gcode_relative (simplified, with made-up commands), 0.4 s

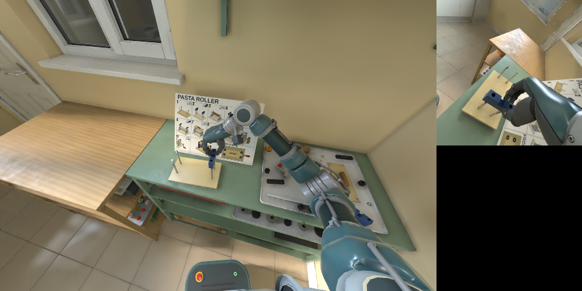R 504 -11 158, -3 2 -100, 22 98 1, 13, tips 15 33 124, 24 61 125, 7 61 125, -10 43 56, -22 42 51. Base. Head -3 48. Camera 132 -8 620, 66 -4 -75, -6 -100 0

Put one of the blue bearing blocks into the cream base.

G91 G1 X1.0 Y0.8 Z-6.9 A0.0 B0.0 C0.0 S0.0
